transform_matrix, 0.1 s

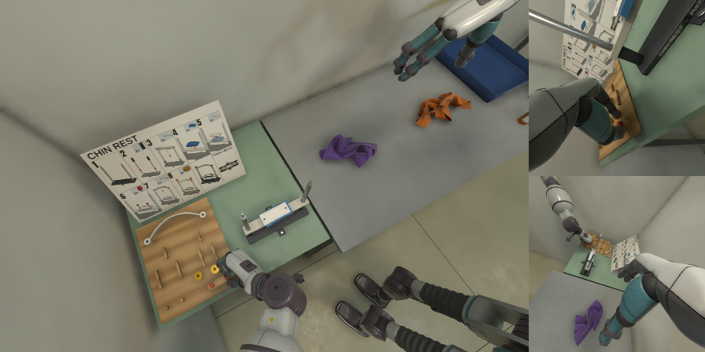R 514 -308 435, 0 0 -100, 59 81 0, 119, tips 21 -14 152, 30 130 154, 6 130 155. L 609 348 33, 22 54 -81, -96 26 -8, 8, tips 22 -38 153, 23 -79 155, 8 -55 93. Base. Camera 501 276 837, 28 -29 -91, -75 -66 -2
right matrix: -0.808 0.590 -0.004 0.514 0.590 0.808 -0.001 -0.308 0.003 -0.003 -1.000 0.435; gripper: 0.119; thumb: 0.021 -0.014 0.152; index: 0.030 0.130 0.154; middle: 0.006 0.130 0.155
left matrix: -0.163 -0.963 0.216 0.609 -0.800 0.257 0.542 0.348 -0.577 -0.084 -0.812 0.033; gripper: 0.008; thumb: 0.022 -0.038 0.153; index: 0.023 -0.079 0.155; middle: 0.008 -0.055 0.093
base: 0.000 0.000 0.000

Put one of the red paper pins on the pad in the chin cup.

right matrix: -0.808 0.590 -0.004 0.513 0.590 0.808 0.000 -0.308 0.003 -0.003 -1.000 0.435
left matrix: -0.161 -0.963 0.218 0.609 -0.800 0.257 0.543 0.348 -0.578 -0.087 -0.811 0.030; gripper: 0.003; thumb: 0.022 -0.042 0.153; index: 0.024 -0.075 0.155
